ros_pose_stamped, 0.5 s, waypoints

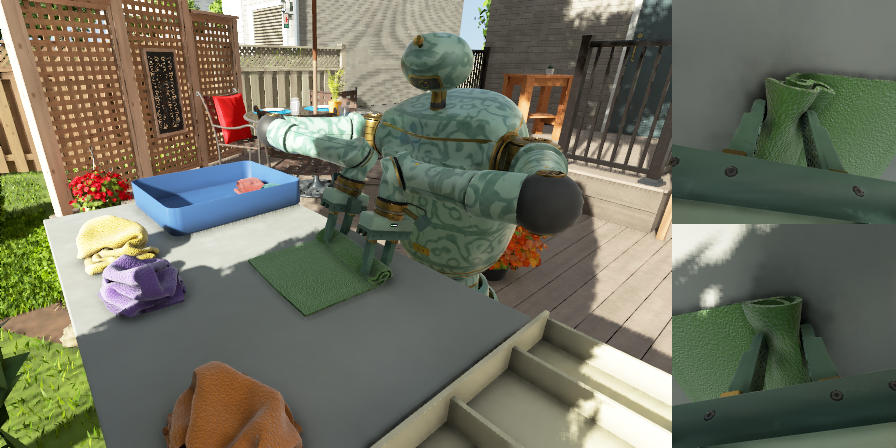R 421 -72 820, 28 -7 -96, -96 7 -28, 34. L 451 103 819, 24 -3 -97, 96 -13 24, 38. Base. Camera 975 620 1232, -58 -72 -39, -78 62 1
right_pose: {position: {x: 0.4211, y: -0.0717, z: 0.8197}, orientation: {x: -0.672, y: 0.726, z: -0.120, w: 0.081}}
right_gripper: {position: 0.0343}
left_pose: {position: {x: 0.4514, y: 0.1031, z: 0.8186}, orientation: {x: 0.747, y: 0.654, z: 0.080, w: 0.088}}
left_gripper: {position: 0.0377}
base: {forward: 0.0000, left: 0.0000, turn_left: 0.000}

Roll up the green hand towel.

right_pose: {position: {x: 0.4280, y: -0.0724, z: 0.8201}, orientation: {x: -0.672, y: 0.720, z: -0.142, w: 0.099}}
right_gripper: {position: 0.0204}
left_pose: {position: {x: 0.4600, y: 0.1022, z: 0.8192}, orientation: {x: 0.744, y: 0.651, z: 0.100, w: 0.110}}
left_gripper: {position: 0.0194}
base: {forward: 0.0000, left: -0.0001, turn_left: 0.000}
